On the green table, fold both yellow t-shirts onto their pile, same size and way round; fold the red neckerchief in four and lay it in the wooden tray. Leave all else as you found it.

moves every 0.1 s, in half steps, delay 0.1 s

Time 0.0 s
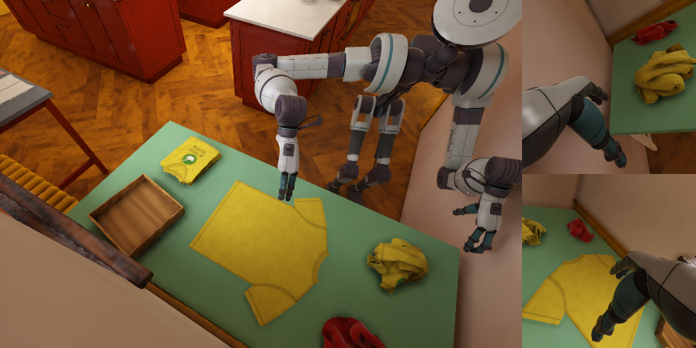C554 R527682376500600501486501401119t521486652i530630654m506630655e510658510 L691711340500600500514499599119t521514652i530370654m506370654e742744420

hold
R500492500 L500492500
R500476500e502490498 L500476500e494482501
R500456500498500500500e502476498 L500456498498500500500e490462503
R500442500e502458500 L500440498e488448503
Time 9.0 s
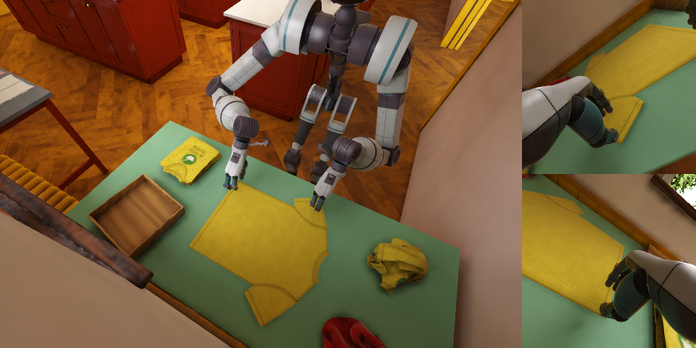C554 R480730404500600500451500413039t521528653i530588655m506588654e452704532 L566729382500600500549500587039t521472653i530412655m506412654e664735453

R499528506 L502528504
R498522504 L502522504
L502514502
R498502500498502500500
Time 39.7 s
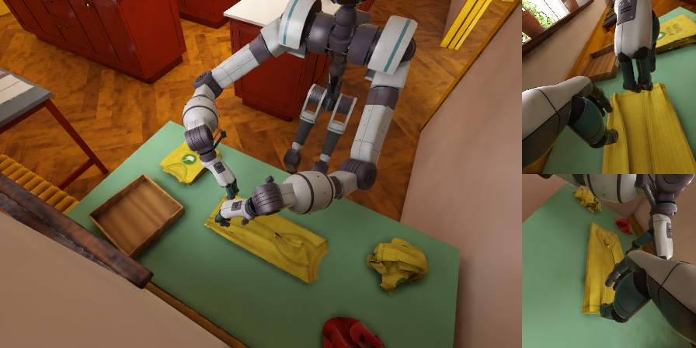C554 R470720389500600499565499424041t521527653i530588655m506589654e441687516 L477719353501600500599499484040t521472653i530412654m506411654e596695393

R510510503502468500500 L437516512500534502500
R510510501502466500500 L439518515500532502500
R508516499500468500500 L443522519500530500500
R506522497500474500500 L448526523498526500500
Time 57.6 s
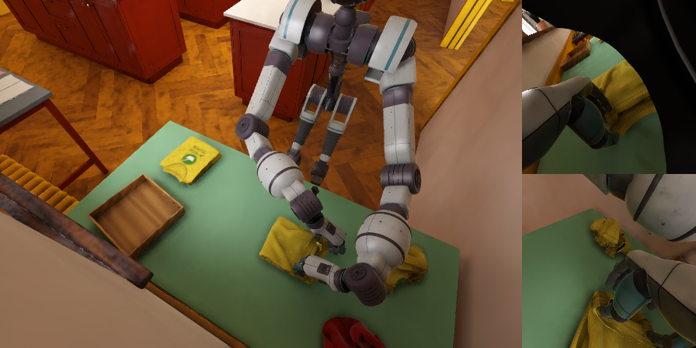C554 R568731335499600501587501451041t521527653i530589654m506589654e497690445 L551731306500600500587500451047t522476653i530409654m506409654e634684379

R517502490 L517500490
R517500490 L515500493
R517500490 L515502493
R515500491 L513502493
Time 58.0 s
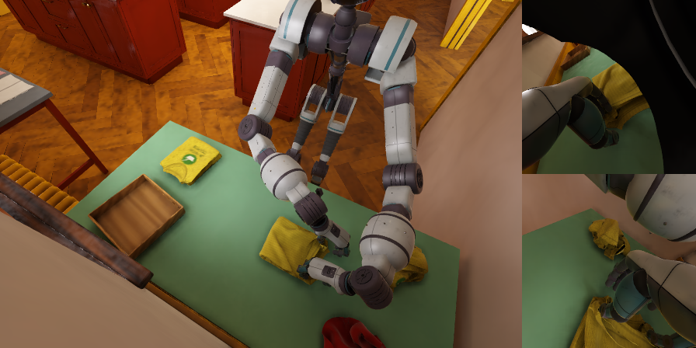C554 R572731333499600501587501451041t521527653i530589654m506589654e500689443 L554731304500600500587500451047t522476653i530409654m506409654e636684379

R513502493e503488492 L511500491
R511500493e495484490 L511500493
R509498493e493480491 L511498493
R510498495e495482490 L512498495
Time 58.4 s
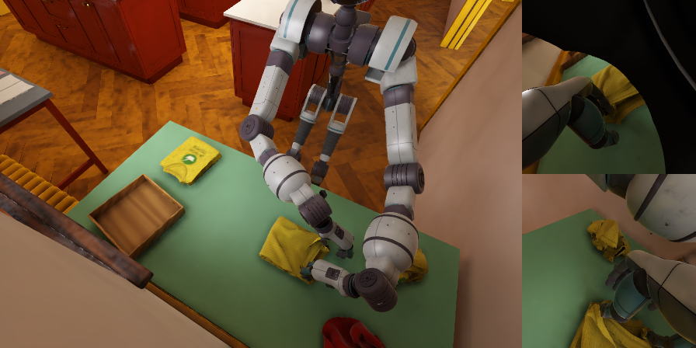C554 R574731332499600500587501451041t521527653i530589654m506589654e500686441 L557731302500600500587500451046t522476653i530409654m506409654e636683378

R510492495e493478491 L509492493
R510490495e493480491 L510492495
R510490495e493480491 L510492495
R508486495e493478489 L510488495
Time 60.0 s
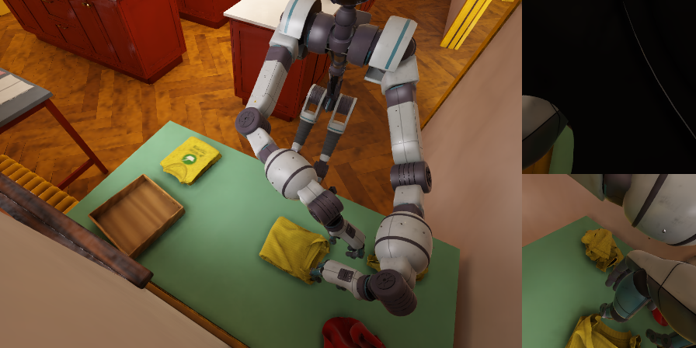C554 R579721329499600500587501451041t521527653i530589654m506589654e497673434 L562721299500600500587500451046t522476653i530409654m506409654e639679376

hold
R493496507 L496498502t500498500
R477492516500502500500 L491496507t500494499i500503500m500502500
R457486532500504500500 L483492512t500498500i500501500m500501500
R438482546500506498500 L475488516
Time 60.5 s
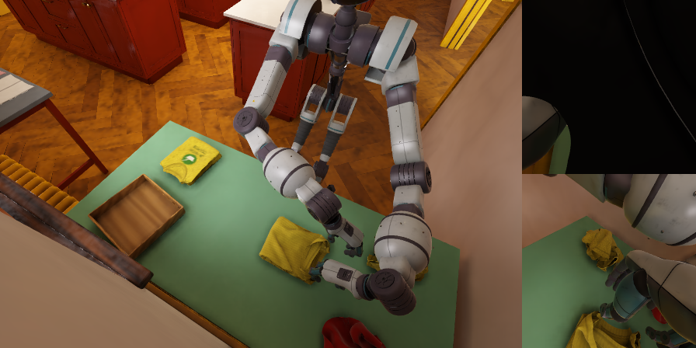C554 R575719332499600500586501450041t521527653i530589654m506589654e492674437 L561720300500600500587500451041t522472653i530410654m506410654e639679376

R428478554500506498500 L470486521500500498500t500502500
R425478557500506500500e418502553 L468486523
R425478557502506500500e420496553 L470488521t500501500
R425478557502506500500 L472490521498500500500
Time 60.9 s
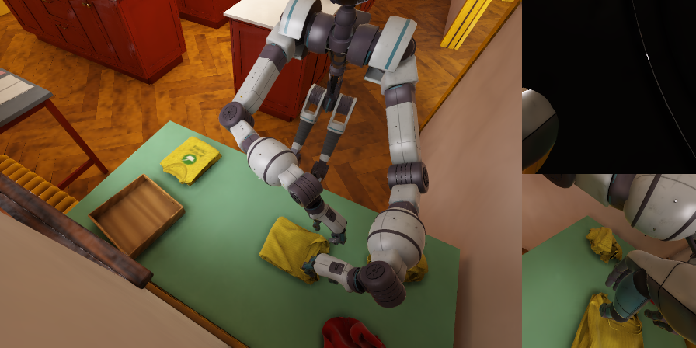C554 R561715343499600499584500446041t521527653i530589654m506589654e476675447 L555717305501600500587499451043t521474653i530410654m506410654e637680377

R425478557502506498500 L472492523e498504502
R425478557502506500500 L470490525
R425480559502506500500 L472490525500500498500
R425482559502506500500 L470494525
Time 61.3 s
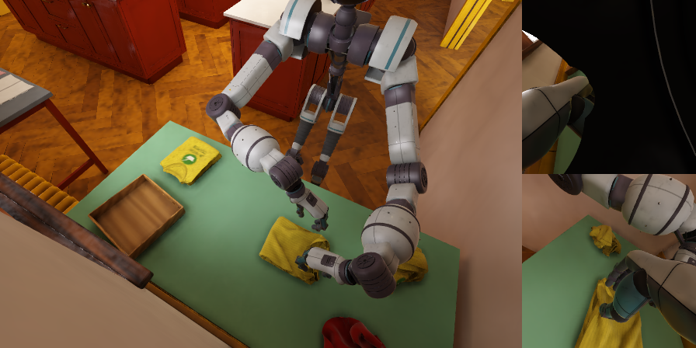C554 R546711355500600499582500442041t521527653i530589654m506589654e462675460 L549716309502600499587498451044t521474653i530410654m506410654e636681377

R425482557502506500500 L470496525
R425482557502506500500 L470494525
R425482557502506500500e442488569 L470498527500500500500
R423484557502506500500e444486571 L470498527
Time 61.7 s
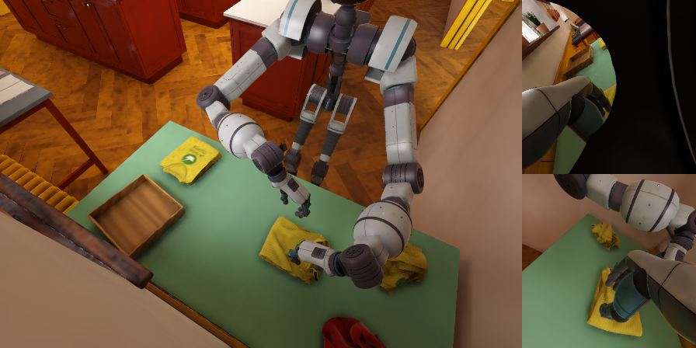C554 R531707366500600500579500439041t521527653i530589654m506589654e450674474 L543715314502600499587497451044t521474653i530410654m506410654e634683378

R423482557502506500500e448484573 L470498527500500498500
R425484559502508498500e452486576 L470498525
R425484557500508500500 L468500529498500498500
R425486557502510500500 L469504533
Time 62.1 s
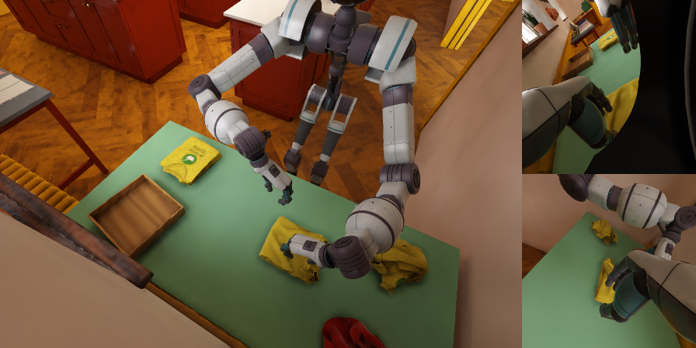C554 R516704378500600499576499435041t521527653i530589654m506589654e440671489 L537715319504600498587496451044t521474653i530410654m506410654e632685379

R425484557502510500500 L469502535
R425482557502512500500 L469500535500500498500
R425484559500512500500 L467504539
R423482557500512500500 L467504541500500498500
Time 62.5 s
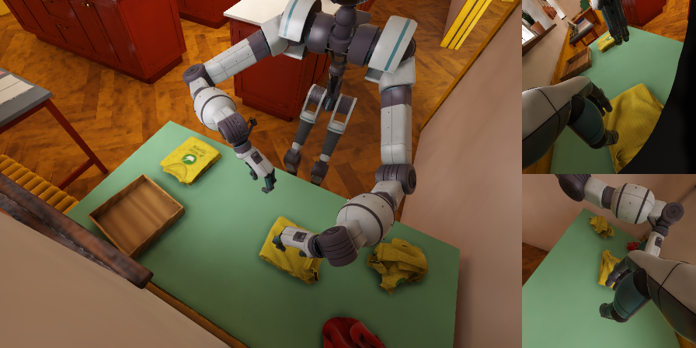C554 R501700389500600499570499429041t521527653i530589654m506589654e433668506 L531715327505600497587494451044t521474653i530410654m506410654e630687381

R423486559502510500500e469470585 L469506541500500498500
R425486557502510500500e473466583 L469506541498500498500
R425486557502510500500 L469508539498500498500
R425486557500512500500 L469510539
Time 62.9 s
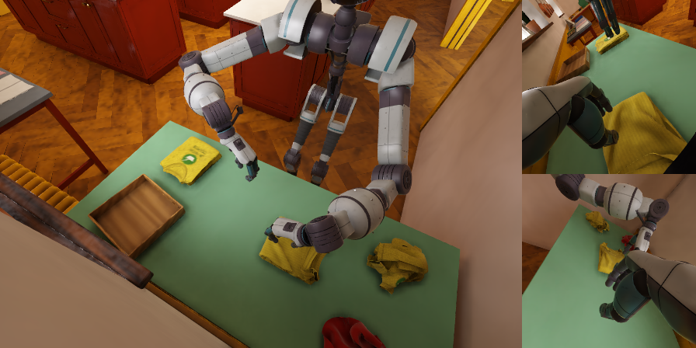C554 R486697401501600500565499424041t521527653i530589654m506589654e428662523 L525716335506600496587492451044t521474653i530410654m506410654e628690383

R423488557500512500500 L471510537500500498500
R423492559502512500500 L473512534500500496500
R425492557502510500500 L475512530
R425494557502510500500 L476516528500500498500
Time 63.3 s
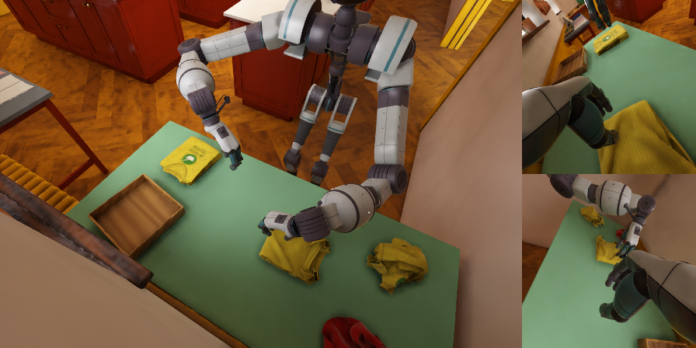C554 R470695412501600500558499419041t521527653i530589654m506589654e425656540 L519718342508600495587491451044t521474653i530410654m506410654e625693385

R423496557500512500500e497456581 L480522522
R423496557500512500500 L481526518498500498500
R430498552500510500500 L485534513
R445500541500506500500 L489538509
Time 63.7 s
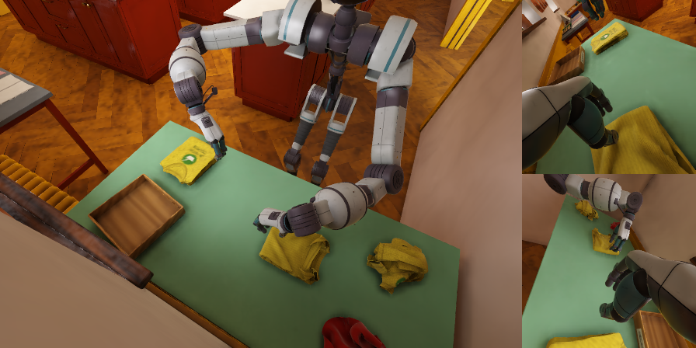C554 R455694423501600499552499415041t521527653i530589654m506589654e425647556 L515723346509599495587489451044t521474653i530410654m506410654e623695387

R464502525502504502500 L494532503
R485502511
hold
R502500500500500500500 L500500500
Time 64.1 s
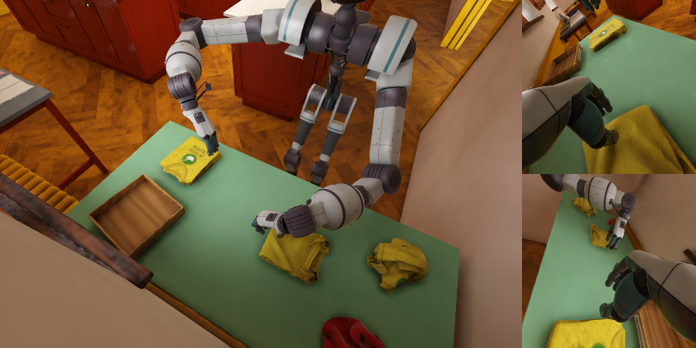C554 R451694427500600500551500414041t521527653i530589654m506589654e425645560 L515727346509599495587489451044t521474653i530410654m506410654e623696388

hold
R500500500
hold
hold
R500500498
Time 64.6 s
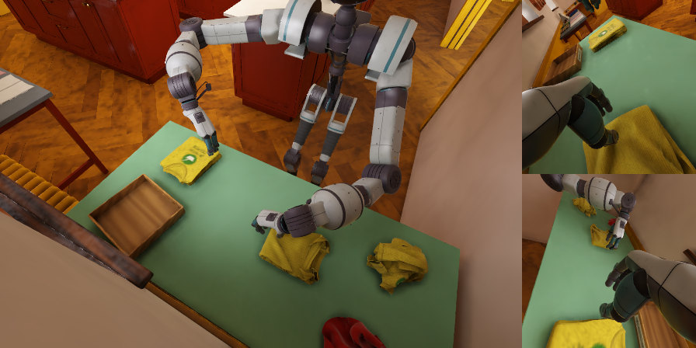C554 R451694427500600500551500414041t521527653i530589654m506589654e425645560 L515728346509599495587489451044t521474653i530410654m506410654e623696388

hold
hold
R500500500
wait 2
L502506498
L504514496
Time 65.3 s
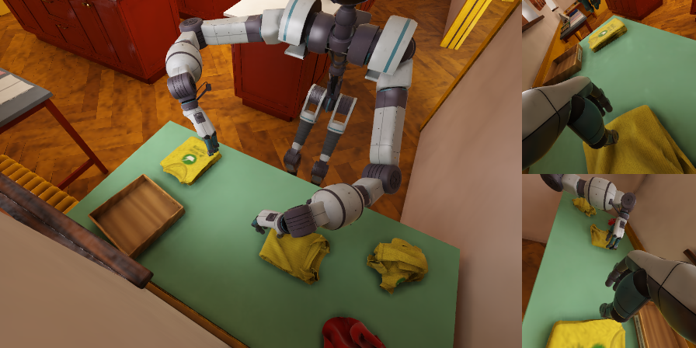C554 R451694427500600500551500414041t521527653i530589654m506589654e425645559 L515728346509599495587489451044t521474653i530410654m506410654e623696388

L504520496
L504520496
L502518496
L504516496502502500500
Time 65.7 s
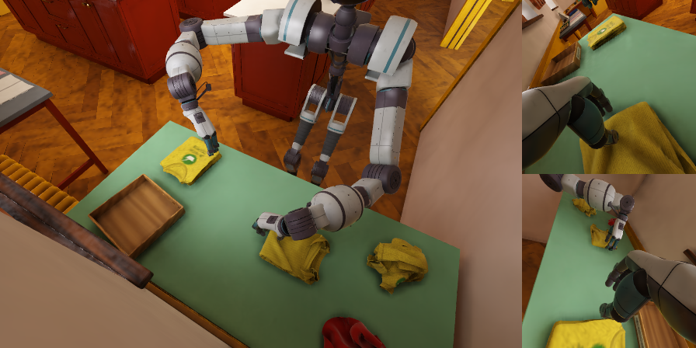C554 R451694427500600500551500414041t521527653i530589654m506589654e425645559 L515732345509599495587489451044t521474653i530410654m506410654e623697388

L502510498
hold
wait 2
L500502500
L500504500
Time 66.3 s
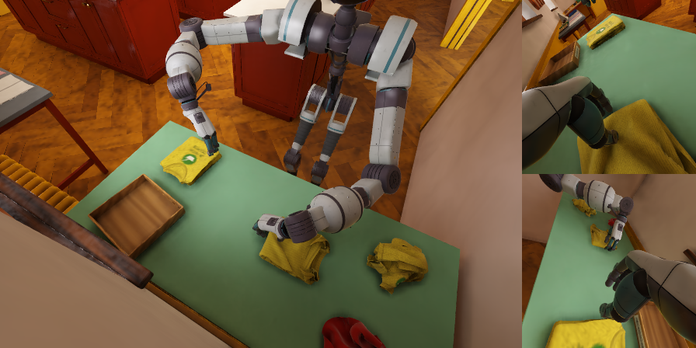C554 R451694427500600500551500414041t521527653i530589654m506589654e425645559 L516733345509599495586490450044t521474653i530410654m506410654e623697389

L500508500
L500508500
L502508500
L502506500
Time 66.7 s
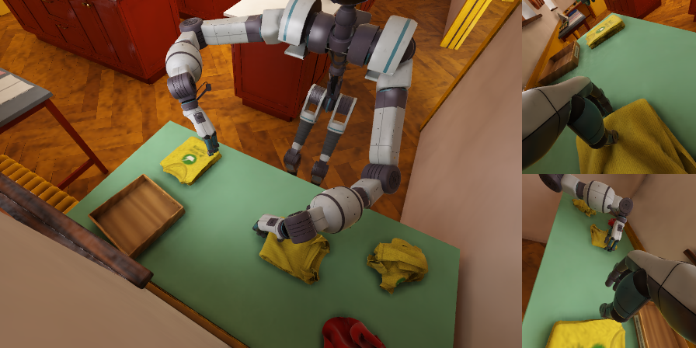C554 R451694427500600500551500414041t521527653i530589654m506589654e425645559 L516734345509599495586490450044t521474653i530410654m506410654e623698389

L502508500
L500508500
hold
L500504500
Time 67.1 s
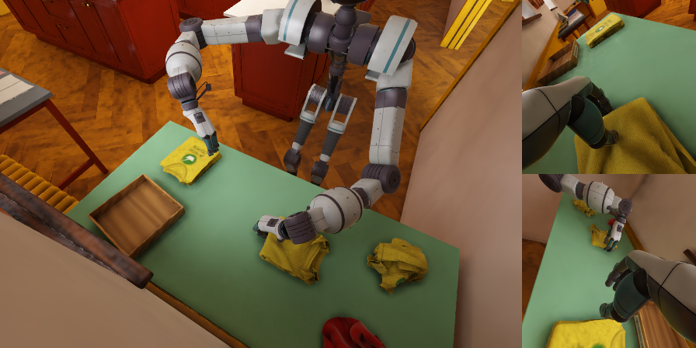C554 R451694427500600500551500414041t521527653i530589654m506589654e425645559 L516735345509599495586489450044t521474653i530410654m506410654e623698389

hold
L502506500
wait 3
L502506498500500502500t500497500i500503500m500503500
L504504498t500495500i500504500m500505500
L506504497i500504500
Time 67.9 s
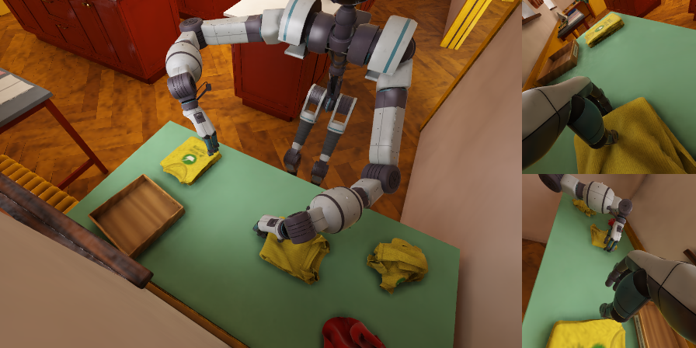C554 R451694427500600500551500414041t521527653i530589654m506589654e425645559 L516735345509599495586489450041t521473653i530411654m506411654e624698389

L506506497t500496500i500504500m500505500
L504506496t500496500i500504500m500505500
L504506496i500504500m500505500
L504506496t500496500i500504500m500505500
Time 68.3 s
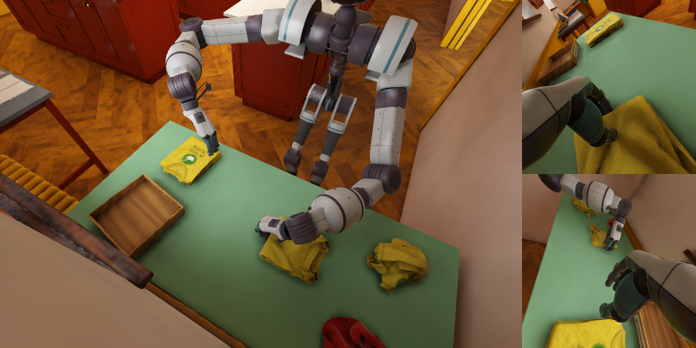C554 R451694427500600500551500414041t521527653i530589654m506589654e425645559 L517735344509599495586489450031t521468653i530416654m506418654e624698389

L506506497t500496500i500504500m500505500
L506504497t500496500i500504500m500505500
L506506497t500496500i500505500m500505500
L504506496t500496500i500505500m500505500
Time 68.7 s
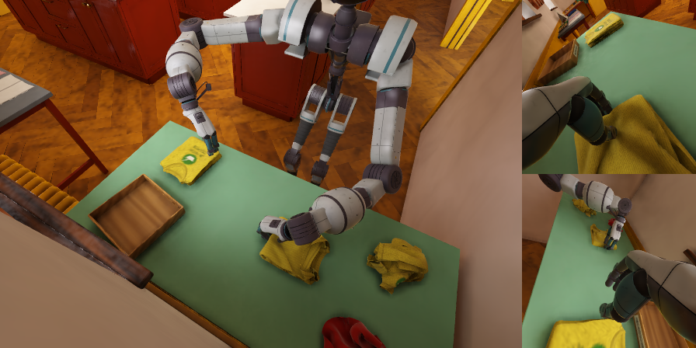C554 R451694427500600500551500414041t521527653i530589654m506589654e425645559 L518735344509599495586490450021t521464653i530421655m506423655e625698389

L504506498t500496500i500505500m500505500
L506506497t500496500i500505500m500505500
L506506497t500496500i500505500m500505500
Lt500496500i500506500m500505500
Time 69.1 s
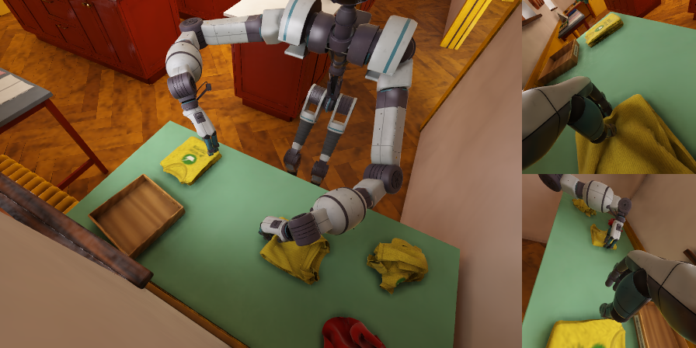C554 R451694427500600500551500414041t521527653i530589654m506589654e425645559 L519735343509599495586490450011t521460653i530426655m506429655e626698389

L502506498t500496500i500506500m500506500
Lt500495500i500506499m500506499
Lt500495500i500507499m500507499
Lt500499500i500507500
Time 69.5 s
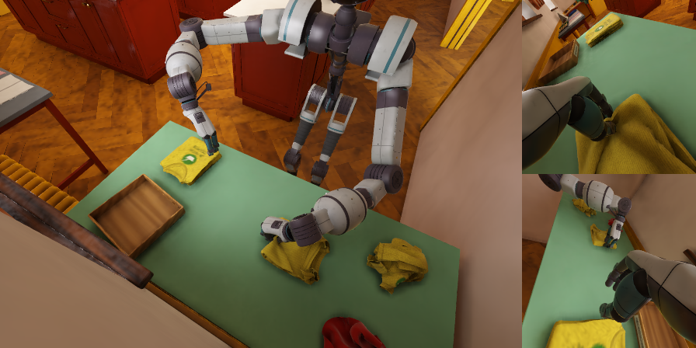C554 R451694427500600500551500414041t521527653i530589654m506589654e425645559 L519735343509599495586490450004t522458654i530432655m506434655e626698389

hold
Lt500493498i500504498
Lt501484495i499508496m500505497
L502506500t502476493i499512495m501507496
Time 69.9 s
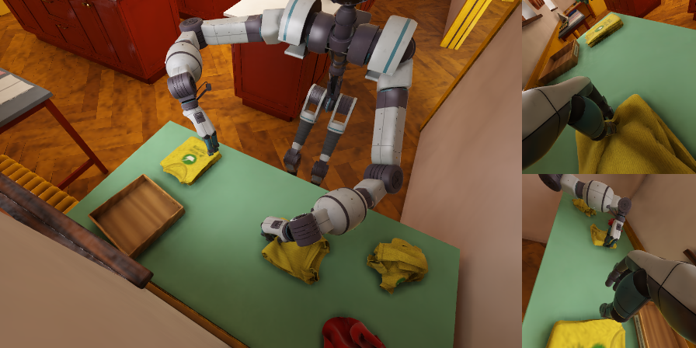C554 R451694427500600500551500414041t521527653i530589654m506589654e425645559 L519735343509599495586490450002t522458654i530435655m506437655e626698389

Lt502475491i499514494m501508495
hold
Lt502476492
hold
L500500500
L500492500
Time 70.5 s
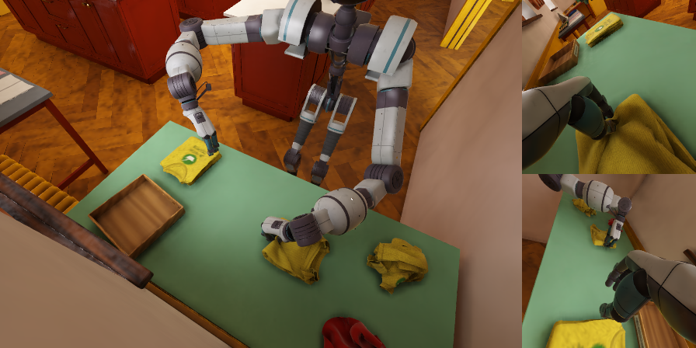C554 R451694427500600500551500414041t521527653i530589654m506589654e425645559 L519735343509599495586490450000t522456654i530435655m506437654e626698389

L502484500502498502500m500508496
L504468500503498506500
L506454497505500506500
L508444497505500506500
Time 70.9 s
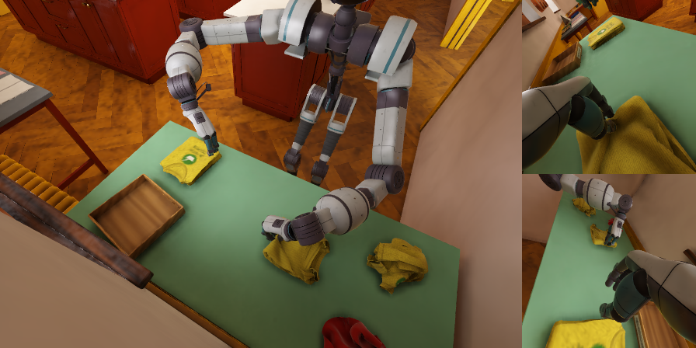C554 R451694427500600500551500414041t521527653i530589654m506589654e425645559 L520729343506600497587493451000t522455654i530435655m505438654e627697388

L508444495505500506500
L510446495503500508500
L509448493505500508500
L513448493505500508500
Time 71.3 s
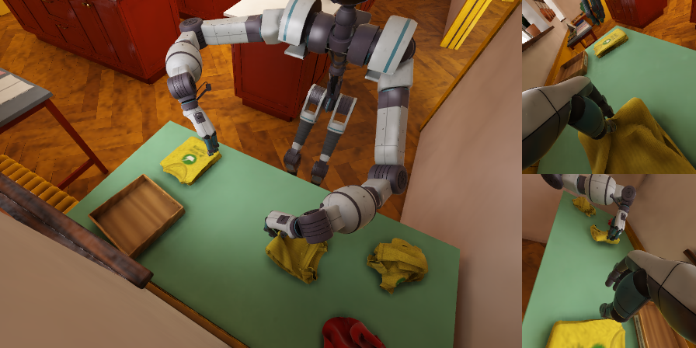C554 R451694427500600500551500414041t521527653i530589654m506589654e425645559 L522718342502600499587498451000t522455654i530435655m505438654e629695386

L517448490505500508500
L523450488505500508500
L527452486505500508500
L527452486505500508500
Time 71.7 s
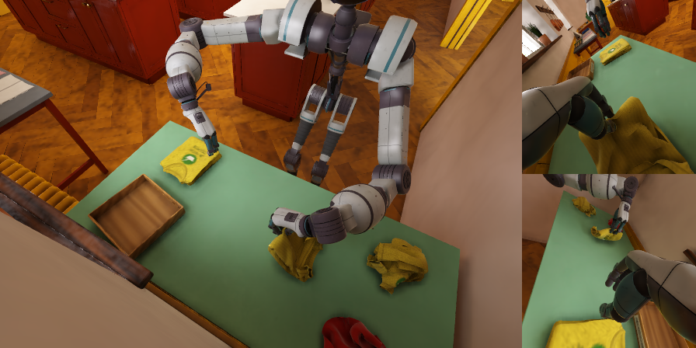C554 R451694427500600500551500414041t521527653i530589654m506589654e425645559 L525708340496600502587504451000t522455654i530435655m505438654e631692384

L527452486505500508500
L525452486505500506500
L525452484505500506500
L525452484505500506500
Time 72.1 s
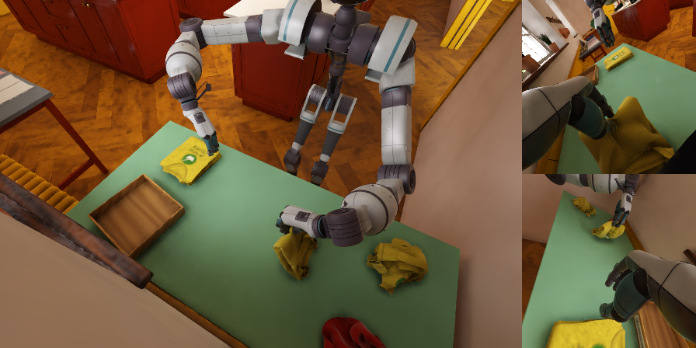C554 R451694427500600500551500414041t521527653i530589654m506589654e425645559 L530698337491600505587510451000t522455654i530435655m505438654e634690382

L529454485505500508500
L529456485505500506500
L529456485505500506500
L523462486505500506500
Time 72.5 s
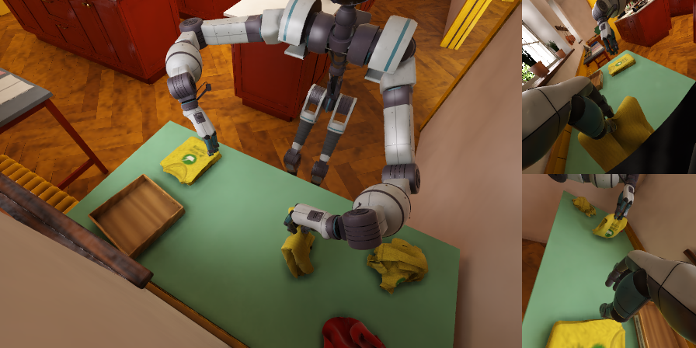C554 R451694427500600500551500414041t521527653i530589654m506589654e425645559 L536689334487599508586515451000t522455654i530435655m505438654e637687381

L517474490
L509486493
hold
L500500500
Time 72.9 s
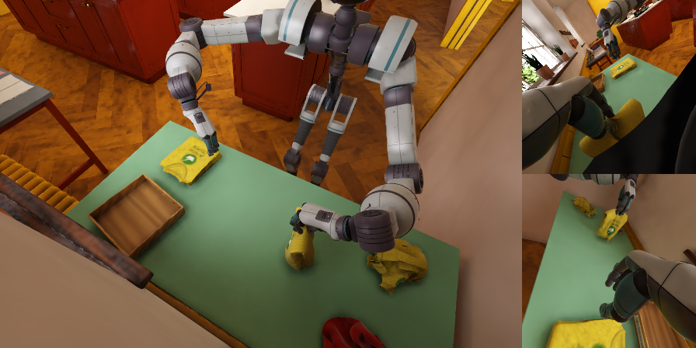C554 R451694427500600500551500414041t521527653i530589654m506589654e425645559 L538685332485598509586517452000t522455654i530435655m505438654e637685380

hold
hold
hold
hold
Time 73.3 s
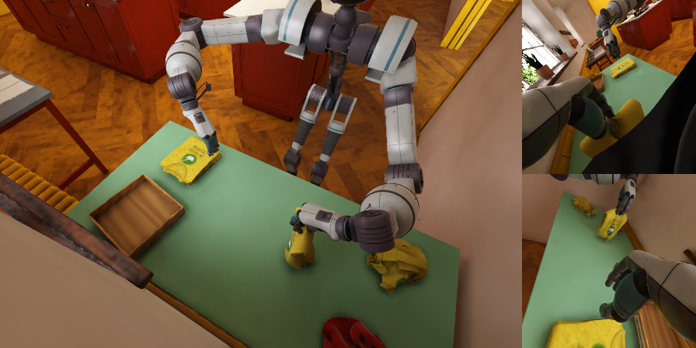C554 R451694427500600500551500414041t521527653i530589654m506589654e425645559 L538685332485599509586517452000t522455654i530435655m505438654e637685380

L498498500
hold
hold
hold
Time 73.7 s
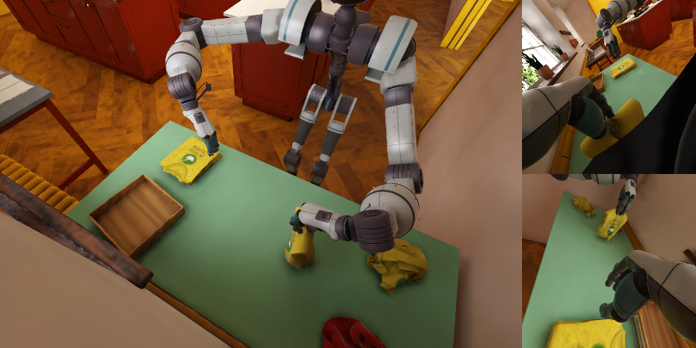C554 R451694427500600500551500414041t521527653i530589654m506589654e425645559 L538685332485599509586517452000t522455654i530435655m505438654e637685380

hold
hold
hold
hold
hold
